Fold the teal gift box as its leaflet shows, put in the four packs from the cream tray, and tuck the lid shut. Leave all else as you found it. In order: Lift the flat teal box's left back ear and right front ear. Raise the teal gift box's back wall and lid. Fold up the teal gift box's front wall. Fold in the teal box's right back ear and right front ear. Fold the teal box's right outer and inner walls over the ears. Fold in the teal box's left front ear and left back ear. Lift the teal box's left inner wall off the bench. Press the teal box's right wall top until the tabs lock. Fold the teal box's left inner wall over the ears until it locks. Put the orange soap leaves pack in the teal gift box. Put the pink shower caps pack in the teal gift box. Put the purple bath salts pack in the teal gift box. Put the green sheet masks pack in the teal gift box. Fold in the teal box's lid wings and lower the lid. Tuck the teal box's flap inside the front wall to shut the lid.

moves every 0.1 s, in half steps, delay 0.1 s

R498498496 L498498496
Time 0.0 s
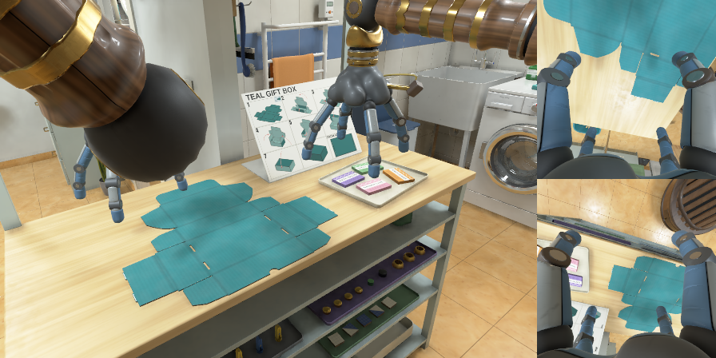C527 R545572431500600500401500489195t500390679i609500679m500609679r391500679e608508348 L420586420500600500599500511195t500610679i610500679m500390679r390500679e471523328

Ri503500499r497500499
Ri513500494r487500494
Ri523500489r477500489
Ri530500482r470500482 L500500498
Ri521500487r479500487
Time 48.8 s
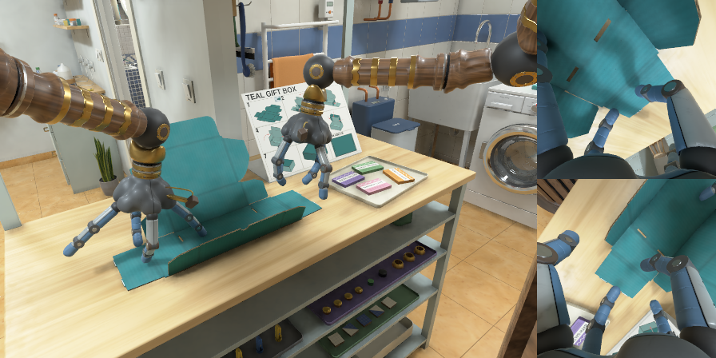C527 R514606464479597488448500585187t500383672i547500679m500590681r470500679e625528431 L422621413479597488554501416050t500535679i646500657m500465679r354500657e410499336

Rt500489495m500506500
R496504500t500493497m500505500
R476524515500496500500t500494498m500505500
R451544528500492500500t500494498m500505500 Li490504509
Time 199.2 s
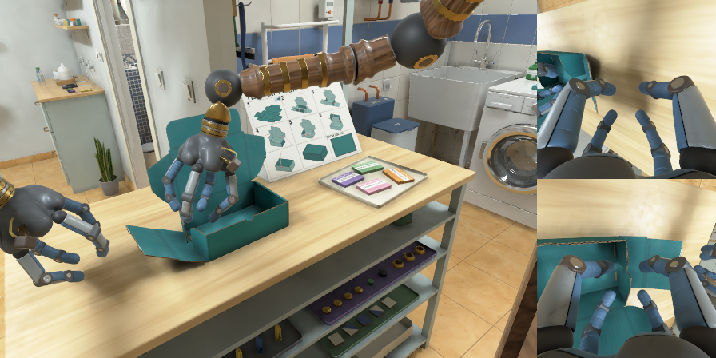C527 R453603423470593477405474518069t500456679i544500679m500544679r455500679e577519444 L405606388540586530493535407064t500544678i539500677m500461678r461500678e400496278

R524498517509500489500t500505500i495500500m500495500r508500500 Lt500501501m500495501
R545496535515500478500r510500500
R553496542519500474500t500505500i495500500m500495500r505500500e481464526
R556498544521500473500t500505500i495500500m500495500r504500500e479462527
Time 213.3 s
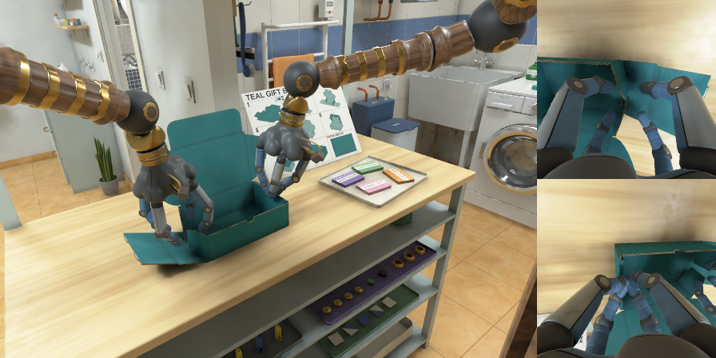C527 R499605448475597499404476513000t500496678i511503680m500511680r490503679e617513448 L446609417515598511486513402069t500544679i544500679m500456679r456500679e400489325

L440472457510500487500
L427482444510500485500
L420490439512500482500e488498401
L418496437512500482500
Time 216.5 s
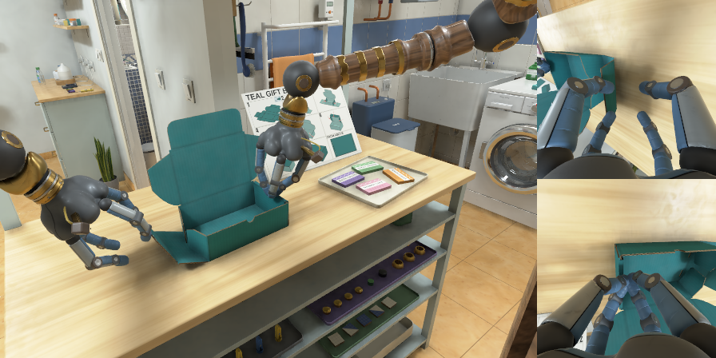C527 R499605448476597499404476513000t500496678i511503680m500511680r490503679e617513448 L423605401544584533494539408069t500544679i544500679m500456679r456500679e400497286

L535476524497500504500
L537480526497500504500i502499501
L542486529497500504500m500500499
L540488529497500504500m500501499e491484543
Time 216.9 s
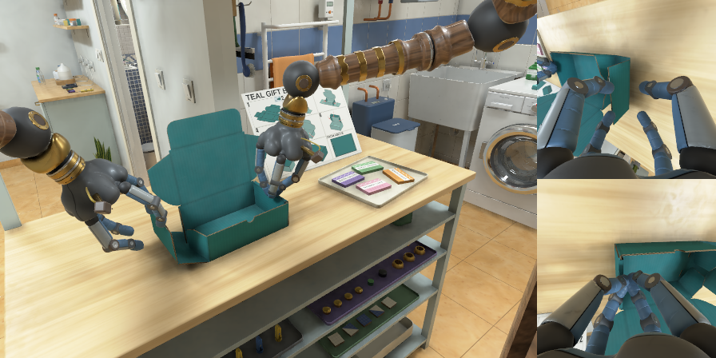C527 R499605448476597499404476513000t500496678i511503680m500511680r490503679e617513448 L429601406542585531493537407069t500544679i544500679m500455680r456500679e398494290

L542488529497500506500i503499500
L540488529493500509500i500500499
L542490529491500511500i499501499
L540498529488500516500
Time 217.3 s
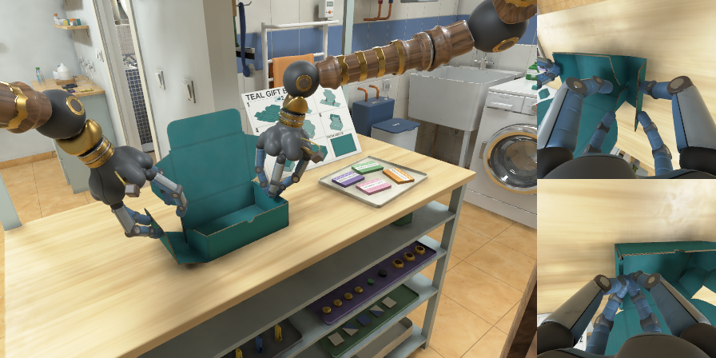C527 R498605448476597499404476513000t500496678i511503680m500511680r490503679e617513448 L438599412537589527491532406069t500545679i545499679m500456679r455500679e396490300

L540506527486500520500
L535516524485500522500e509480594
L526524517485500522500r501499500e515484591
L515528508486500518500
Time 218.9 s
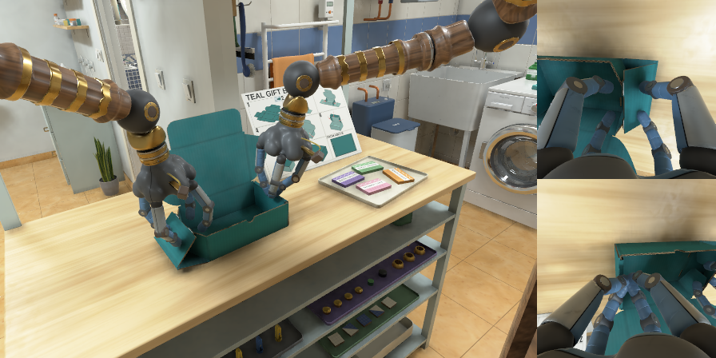C527 R499605448475597499404476513000t500496678i511503680m500511680r490503679e617513448 L446611418513599510486512402069t500545679i545500679m500456679r456500679e401488328

hold
R500508496t500516488i469497478m500470478r529497480 L500496498508502487500
R500500496t500493499i493497491m500494491r504497493 L498490496515502476500e489516443
R495488493t500471502i522497498m500523498r479497501 L495488493519500474500e490520431
R491476491498500500500t500465502i532499500m500530501r468498501 L490490487521500473500e495528426
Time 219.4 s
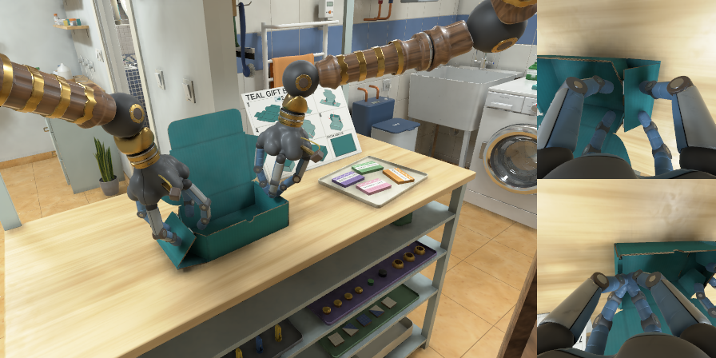C527 R498605448476597499404476513001t500490677i512500678m500511677r488501677e617513449 L445610418524596517488520403069t500545679i545500679m500456679r456500679e400490322

R480470488496500500500t500472502m500531504e477488513 L477494479521500473500
R468472484494500499500t500486500i517500502r482500501 L464500470521500473500
R456480485490500497500t500495499m500508500r493500500 L453510463521500473500
R448488486485500496500 L445518458519500474500r500501500
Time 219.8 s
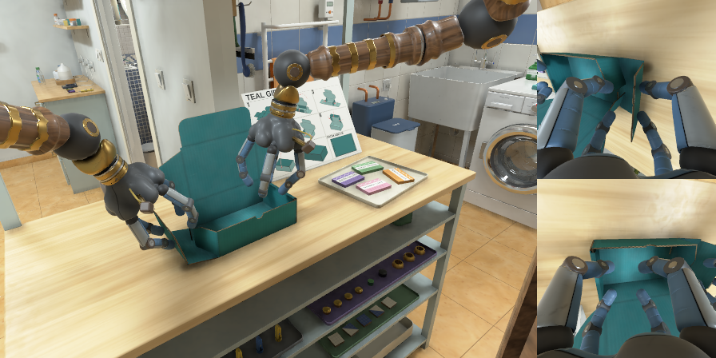C527 R492599445476597495404477514066t500457680i543500679m500543679r457500679e613511451 L440609414542585531493537407069t500545679i545500679m500456679r456499679e399496303

R442492487485500496500 L440526455519500474500
R446492488487498495500 L444528456517500476500
R469494492492498499500 L468518472510500487500e528538482
Le506510501
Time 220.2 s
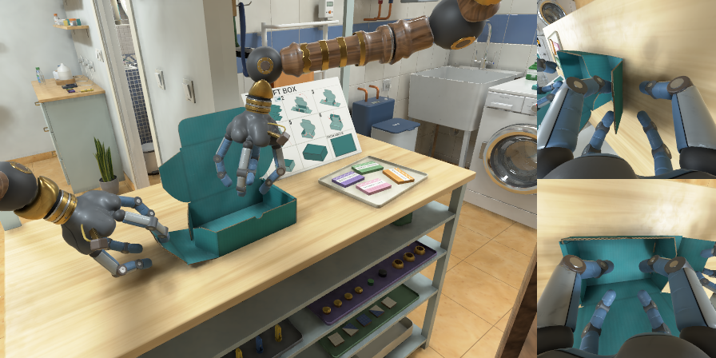C527 R480597443480597485403482516069t500456679i544500679m500544679r456500679e599511452 L428613405557571541502549413069t500545679i545500679m500456679r456500679e409511287

L506500499500500500500
hold
L502498500
L500498500500500502500
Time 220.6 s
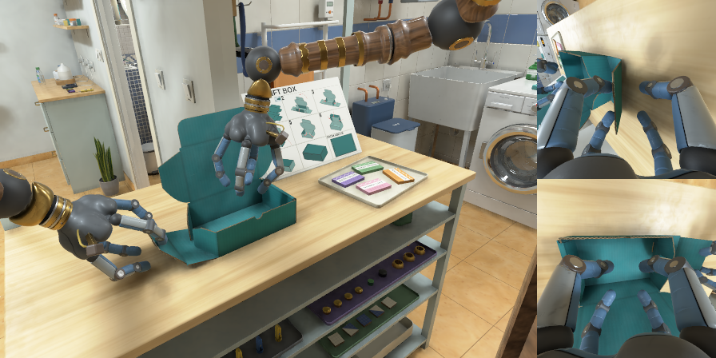C527 R480597443479597484403482516069t500456679i544500679m500544679r456500679e598511452 L428614405557570542502550413069t500545679i545500679m500456679r456500679e410513286

hold
R500500498
hold
R502500500
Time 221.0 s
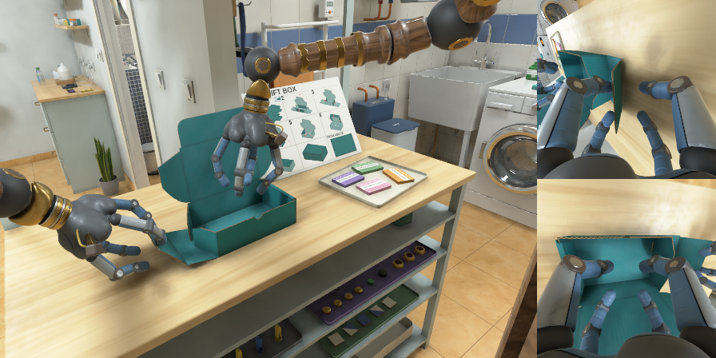C527 R480597442479597484403482516069t500456679i544500679m500544679r456500679e598511452 L428614405557571542502550413069t500545679i545500679m501456679r456500679e410513286

hold
hold
R480504482498500502500e474500499 Lt500497500i498500500m499502500r503500500
R455508463497500504500 Lt500495500i495500500m499505500r506500500
R446510456497500504500 Lt500495500
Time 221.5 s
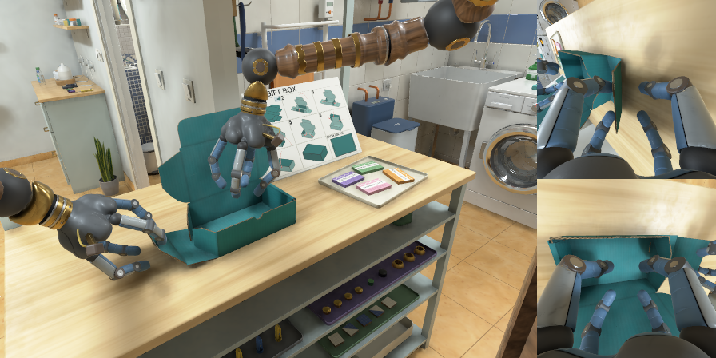C527 R476598440478596483403481516069t500456679i544500679m500544679r456500679e596511452 L428614405557571542502550413066t500543679i544500679m500457679r458500679e410513286

R447510458497502504500 Lt500495500i495500500m500505500r506500500
R449508458497502504500 Lt500495500i495500500m500505500r506500500
R449508458499500506500e452508486 Lt500495500i495500500m500505500r506500500
R449510460497500508500e454508485 Lt500495500i495500500m500505500r506500500
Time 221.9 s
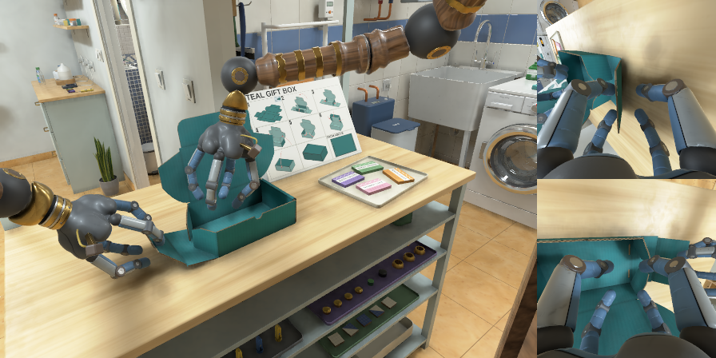C527 R462601429475595481404478517069t500456679i544500679m500544679r456500679e583515448 L428614405557571542502550413053t500535679i537500679m500463679r466500679e410513286

R451512460495500509500e457512481 Lt500495500i495500500m500506500r506500500
R453514461495500511500 Lt500495500i495500500m500506500r506500500
R455514463493500511500 Lt500495500i495500500m500506500r506500500
R469512474493500509500 Lt500495500i495500500m500506500r506500500
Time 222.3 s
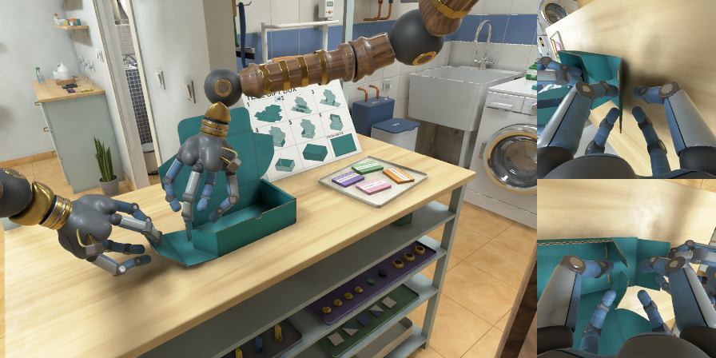C527 R452604422470593477405474518069t500456679i544500679m500544679r456500679e576517445 L428614405557571542502550413042t500529679i532500679m500468679r472500679e410513286

R482508484497500508500 Lt500495500i495500500m500507499r506500499
R493502493 Lt500495500i494500500m500507499r506500499
R502500498 Lt500495500i494500500m500507500r506500500
R504504500 Lt500495500i494500500m500506500r505500500
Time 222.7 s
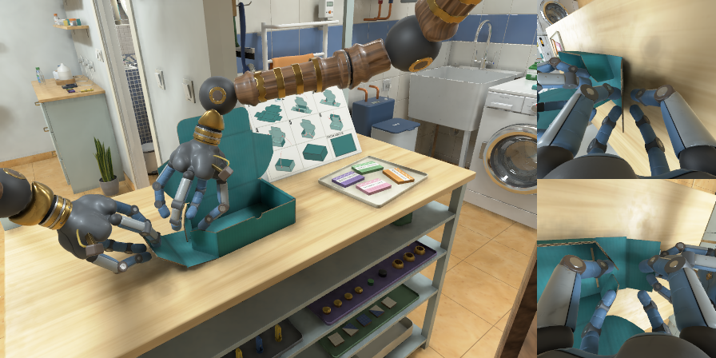C527 R447605419466591475406470518069t500456679i544500679m500544679r456500679e574520442 L428614405557571542502550413028t500523679i526500679m500475679r479500679e410513286

R504510500 Lt500495500i494500500m500506500r505500500
R502518500 Lt500494500i494500500m500507499r506500500
R502524500 Lt500494500i494500499m500507499r506500500
R504526498 Lt500494499i493500499m500507499r506500499
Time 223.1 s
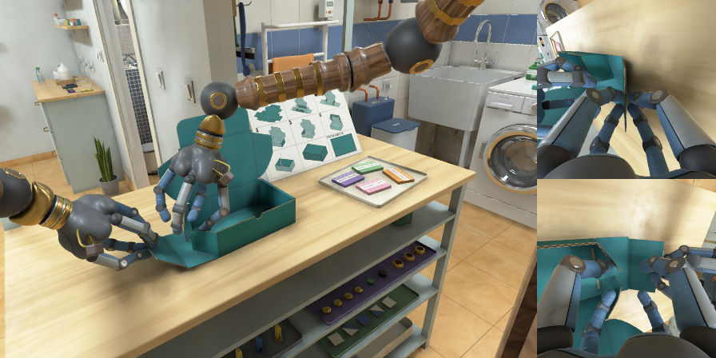C527 R447609419466591475406470518069t500456679i544500679m500544679r456500679e573521441 L428614405557571542502550413014t500516679i519500680m500482680r485500680e410513286

R504526498e489502495 Lt500494499i494500499m500504499r506500499
R504526500 Li499500499m500500499r501500499
R502524502 Lt500492495i488500493m500514492r514500492
R504514498 Lt500484489i476501484m500526483r526500482
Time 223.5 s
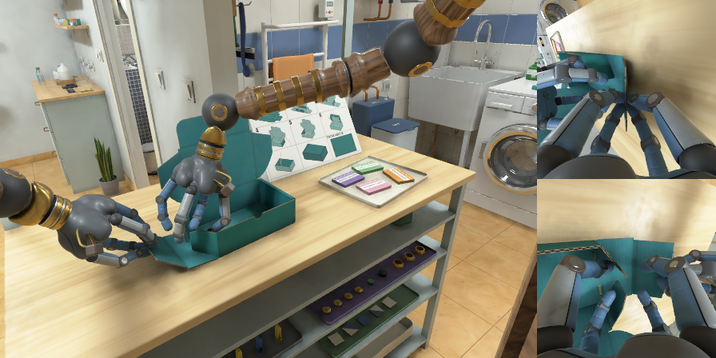C527 R448615419466591475406470518069t500456679i544500679m500544679r456500679e572522439 L428614405557571542502550413008t500512679i516499679m500484679r488500680e410513286

R504504500 Lt500479485i468501477m499534476r534501475
Li471501479m498530479r532500476
hold
Li472502480
hold
R504496500 L504498498
hold
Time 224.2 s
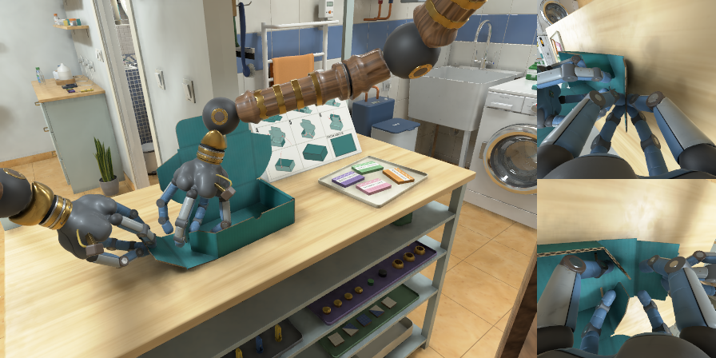C527 R448616419466591475406470518069t500456679i544500679m500544679r456500679e572523438 L428614405557571542502550413002t500510678i512499677m501488677r490500678e410513286

L504498498
L504498498m497529479
hold
hold
R515498504498500502500
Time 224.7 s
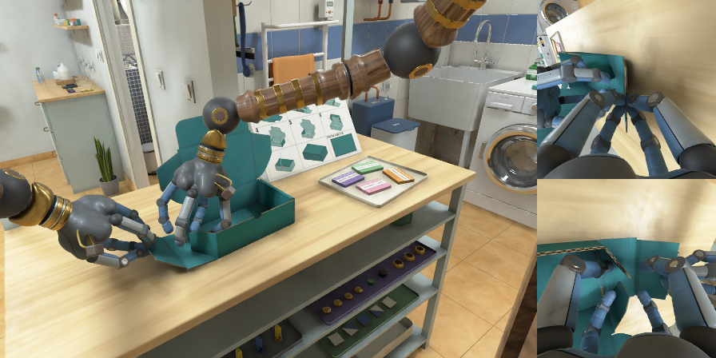C527 R448616419466591475406470518069t500456679i544500679m500544679r456500679e572523438 L428614404557571542502550413002t500510678i512499677m501488677r490500678e410513286

R528500511495498505500 Li472503480m496529480
R532500516493498509500
R530500518491498511500
R530502518490498513500
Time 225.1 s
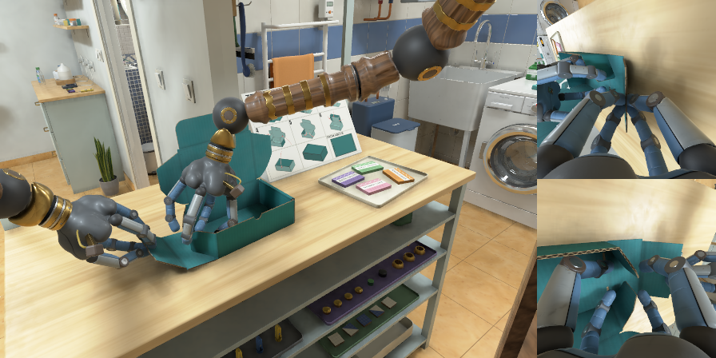C527 R452616421463589472407467518069t500456679i544500679m500544679r456500679e579525438 L428614404557571542502550413002t500510678i512499677m501488677r490500678e410513286

R528504519488500516500
R528504519486500518500e543518487
R531502520484500520500e540518483 Li472504481m495528480
R528502519484500520500i500500499
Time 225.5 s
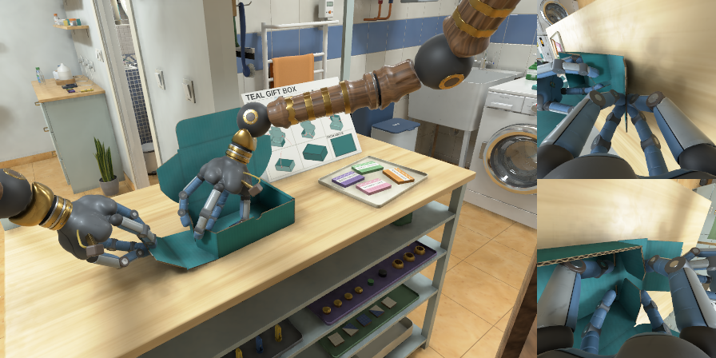C527 R457617425453581464412459521069t500456679i544500679m501545679r456500679e589529436 L428614404557571542502550413002t500510678i512499677m501488677r490500678e410513286

R524504517486500518500 L502496500
R517510510492500513500m499499500 L504492500498498502500
R511514507495500507500i500499500 L506486501497498504500
R506510501 L508476503493498509500e473466507
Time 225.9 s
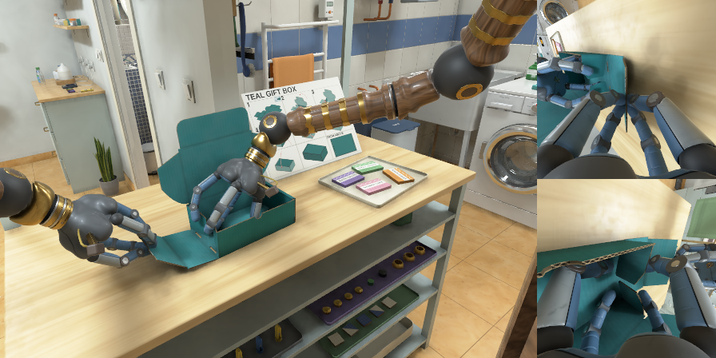C527 R461618428443570457418449526070t500456679i545501679m501545679r456500679e596533430 L428613405556571542502550413002t500510678i512499677m501488677r490500678e410512286

Ri498498500m498499500 L513468508490498513500e463450515
Rt500498501i498497499 L518464512490500513500e462446523
Ri497497499m498498500r499499500 L522462513490500513500i473504481m494528481r532500476e464444533
Rt500497501 L524464517488500516500e466444538
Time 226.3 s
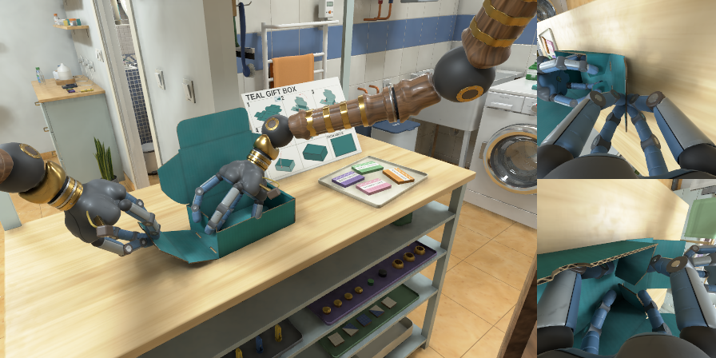C527 R462619428443569456418449527068t500458678i546501679m501545679r457501679e596534429 L431607407549579537499543410002t500510678i512499677m501488677r490500678e401500289

Ri497497500 L526464519488500516500e471446546
L526468519490500513500e476450551
Rt500496502i497497500r498498501 L526470519490500513500
L529470521490500513500
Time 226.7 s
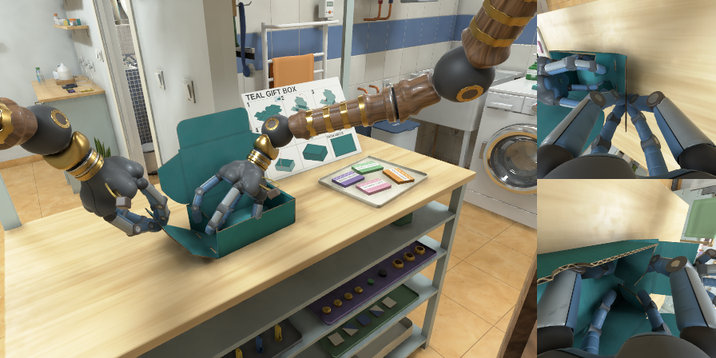C527 R462619428443569456418449527067t500458678i545501679m500544679r457501679e596534429 L435601410540586531495536407002t500510678i512499677m501488678r490500678e396490297

Rt500495502 L529474521490500513500t500479485i473505481m493528480r532499475
Ri497497499 L518482512
Rm498498499 L506492503498500502500
R502506498t500494501
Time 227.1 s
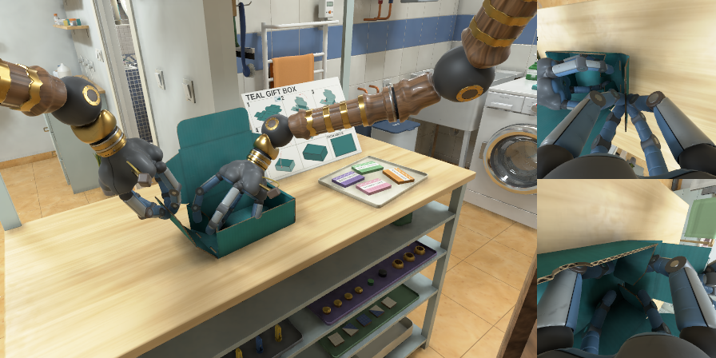C527 R462619428443569456418449527067t500458679i545500679m500544679r457500679e596534429 L440596413532591525492529405002t500510678i512499677m501488678r490500678e394483307

Rr497498500 L502496498
Rt500494502
Rt500494502i498499500m499500500
R504506498502498500500t500493502r497498501
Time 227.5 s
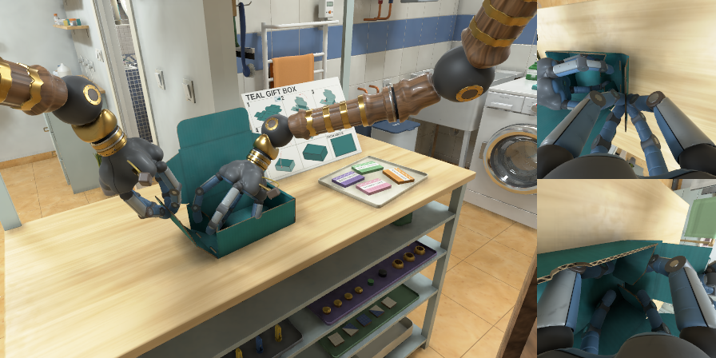C527 R462619428443569456418449527067t500457678i544499679m499543678r456500678e596534429 L440596414532591525492529405002t500510677i512499677m501488678r490500678e394483307

R501506494509498489500 Lm492528480
R497506490519500477500
R495506489523500473500t500493503i499499500e459462543
R495506489523500471500t500492503 Li474506481
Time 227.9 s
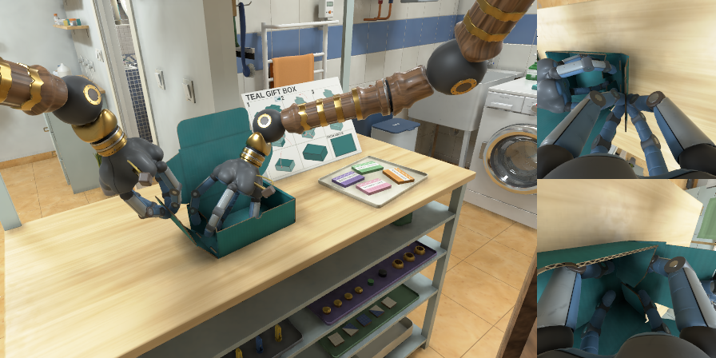C527 R461619427451579462413457522067t500457678i543500679m499544679r456500679e593531433 L440596413532591525492529405002t500510677i512499677m501488678r490500678e394483307

R495502491523500471500i500499500m500501500
R495494491519498475500
R497476492514500484500t500493502i501500500r499500501
R502456496509500491500r501501500 Li474506482m491527480
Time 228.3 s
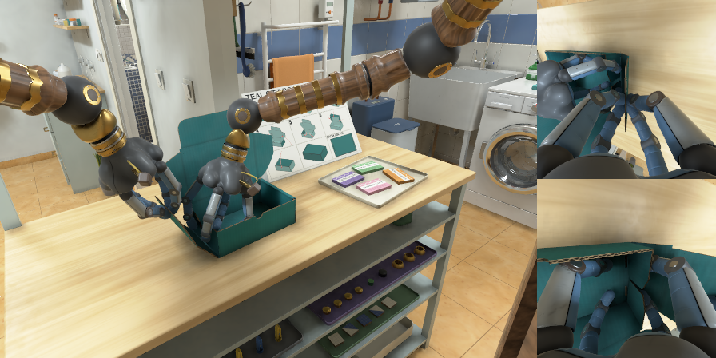C527 R460619426468591474406472516074t500451681i543499679m499545679r454498679e583523441 L440596414532591525492529405002t500510677i512500677m501488678r490500678e394483307

R504442498t500500499i501501500m501500500e495474525
R504440502t500504498i501501500r502501499
R513450510503500494500t500506498
R525462519508500487500
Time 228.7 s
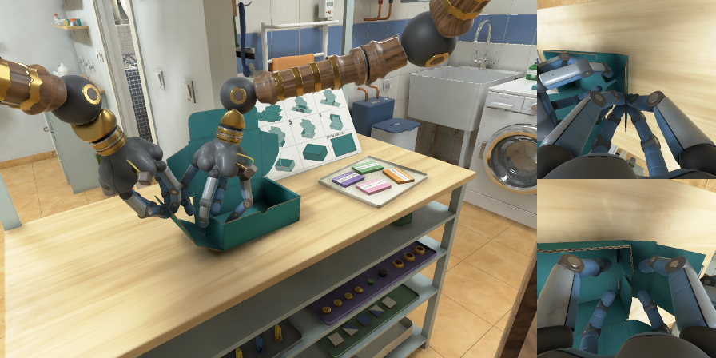C527 R461607427471593478405474516073t500452680i544500679m500545679r455499679e583518445 L440596413532591525492529405002t500510677i512500677m501488678r490500678e393483307

R538478532516500480500
R549490540519500475500
R556498546521500473500e477460527
R558504545521500473500
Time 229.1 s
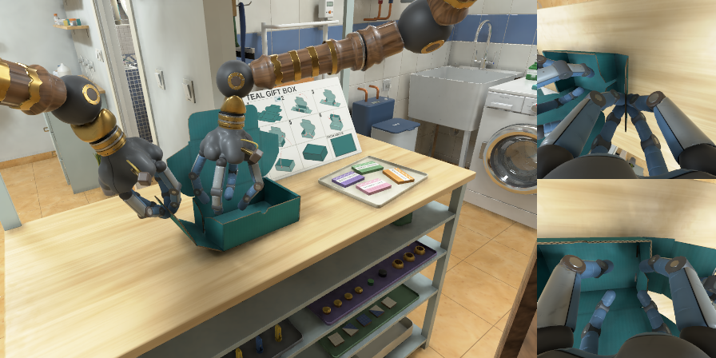C527 R471604436488599491401490514070t500455679i544500679m500545679r456500679e581510452 L440596413532591525492529405002t500510677i512500677m501488678r490500678e394483307

R560522543515500478500 Li475507482m490527480r533499475
R561542539510500485500
R552558534
R541566523e511516491
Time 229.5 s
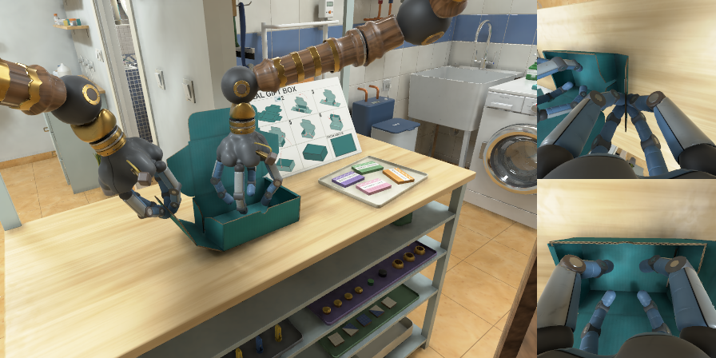C527 R483610444500600499401500513070t500455679i544500679m500545679r456500679e582508453 L440596413532591525492529405002t500510677i512500677m501488678r490500678e393483307

R526556513
R511540507
R504532500
R502526498
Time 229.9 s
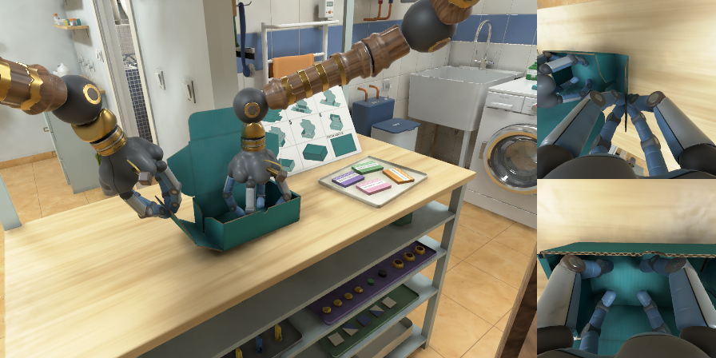C527 R487622447500600499401500513070t500455679i544500679m500545679r456500679e584512451 L440596414532591525492529405002t500510677i512500677m501488678r490500678e393483307

R504516498 Li475507483m489527481
R506510499
R506510499502500498500m499500501
hold
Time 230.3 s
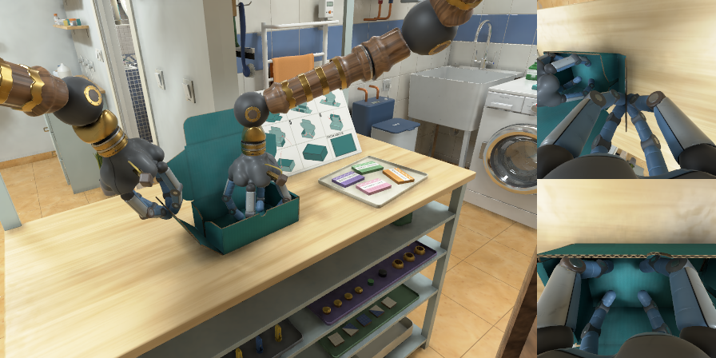C527 R487623447499600499401499513069t500456679i545500678m501545678r456500678e584513450 L440597414532591525492529405002t500510678i512500677m501488678r490500678e394483307

L500492500
Rm499499501r500500501 L515484508495500507500
Ri499500501 L533476520490500515500e501468570
L542476531486500520500e505462592
Rm498500501 L546478533484500518500e514470597
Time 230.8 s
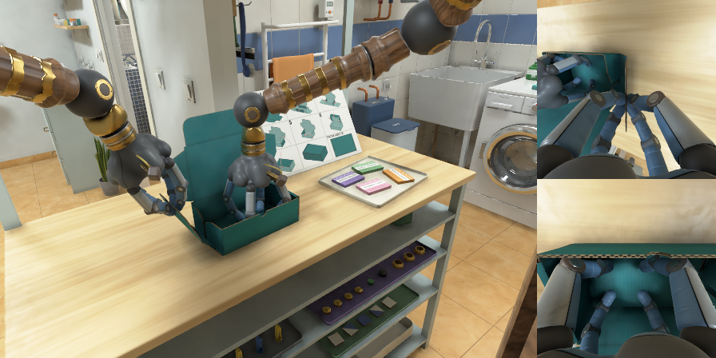C527 R486623447499600500401499513069t500456679i545500679m501544679r456500679e584513450 L443595416528594521490525404002t500510678i512500677m501488678r490500678e394480314

L546480533486500518500i476508483m488526481e522478594
L546484533488500516500e527484591
L546490531491500511500e530494579
L542496529495500507500e528502561
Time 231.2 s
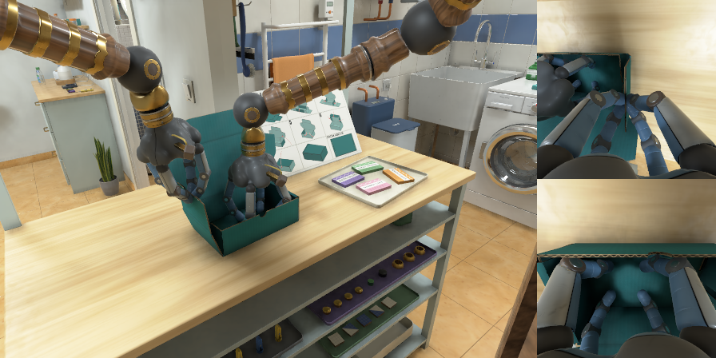C527 R487623447500600500401500513069t500456679i545500679m501544679r456500679e584513450 L453592424514599510488512401003t500510678i513500678m501488678r490501678e399474337

L531500520e521506540
L517502510500500500500
L500502496502500498500
L481500480505500493500
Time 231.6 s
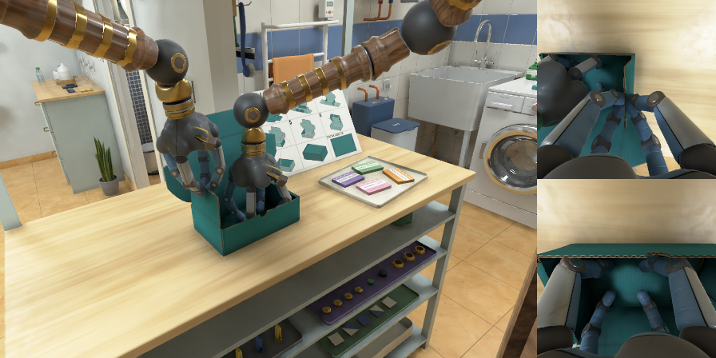C527 R487623447500600500401500513068t500456679i544500679m500544679r456500679e584513450 L458591427510599508488509401003t500510678i513500678m501488678r490501678e402474343

Rr499500500 L464502468507500489500
L453504461510500487500i476509483r532498476
L451508460514500482500e473516409
L453508459514500480500e479520408
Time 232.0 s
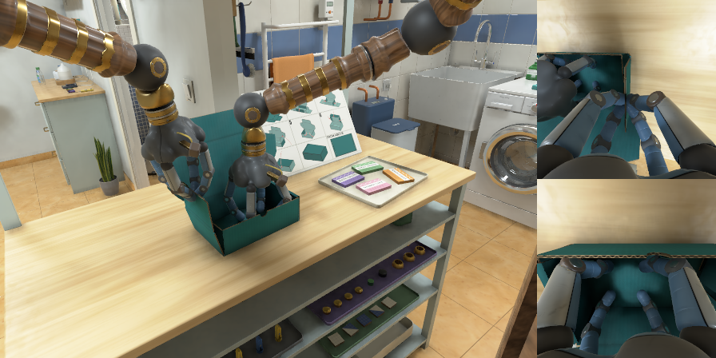C527 R487624447500600500401500513068t500456679i544500679m500544679r456500679e584513450 L451592422516598513488514402002t500510677i512500678m501488678r490501678e397475331

Rm499501500r499501501 L471502473510500487500e489516439
hold
Ri501501501m500502501 L498492498
Li477509484r533498475
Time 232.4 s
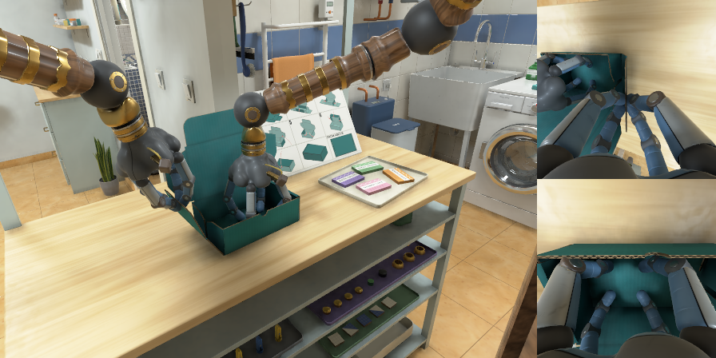C527 R487623447499600500401499513068t500456679i543499679m499544679r456500679e584513450 L445594417526595520490523403002t500510678i512500677m500488678r490501678e394478317

hold
Ri501501501 L500498498t500483489i481504488m492522485r527499481
L500498498t500493496i492503496m496508495r511499494
Lt500501500i501500500m500499500r499500500
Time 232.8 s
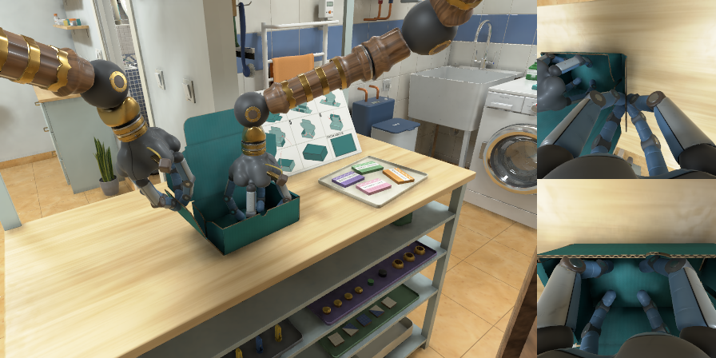C527 R487623447499600499401499513069t500456679i544500679m500544679r456500679e584513450 L445594417526595520490523403003t500511678i512500677m501488678r490501678e394478317

Rm499502501r498501501 Lt500501500
Ri501501501 Lt500501499i501501499m499499499r499500499
Lt500501499i501501499m499499499r499500499
Lt500504499i505501499m499496499r495500499
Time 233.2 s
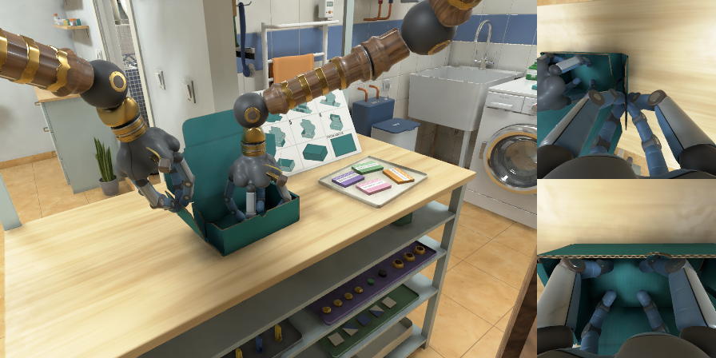C527 R487624447500600500401500513069t500456679i544500679m500544679r456500679e584513450 L445594417525595520490523403009t500514678i515499678m501485678r487501679e394478317

Rm500502501 Lt500512500i513501500m499488500r486499499
Lt500517501i517501501m499483501r481499500
Ri502501501 Lt500518501i519500501m500481501r481499501
Lt500517501i518500501m500482501r482500501
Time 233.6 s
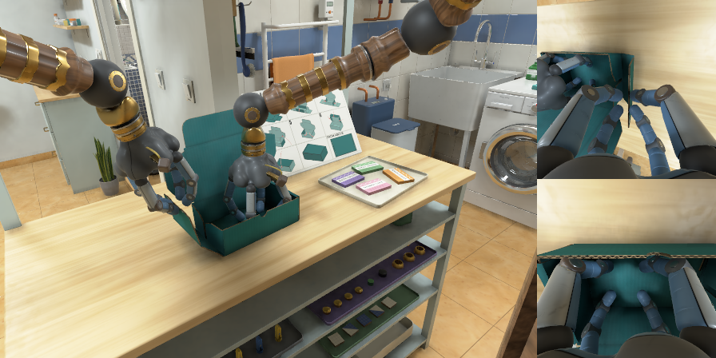C527 R487624447500600500401500513069t500456679i544500679m500544679r456500679e584513450 L445594417525595520490523403030t500525678i526500677m500475678r476500677e394478317

Ri502501500r497500501 Lt500513500i513500501m500486501r486500501
hold
Lt500503500
Lm500499500r499500500
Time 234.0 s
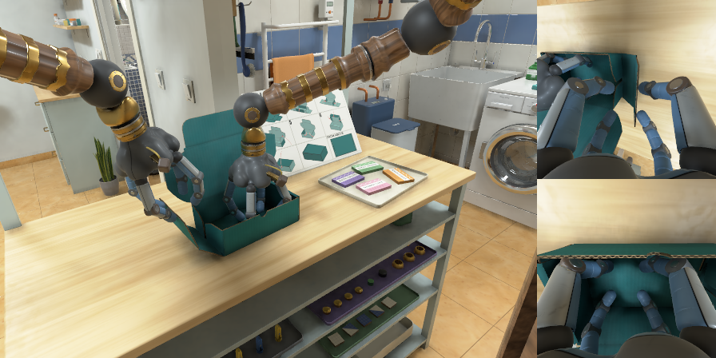C527 R487624447500600500401500513069t500456679i544500679m500544679r456500679e584513450 L445594417525595520490523403068t500544679i544500679m500456679r456500679e394478317

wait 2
Rm500503500
hold
Ri501500501 L500498498
Rm500502501r496500501 L497496494502500498500
L495492489505500493500
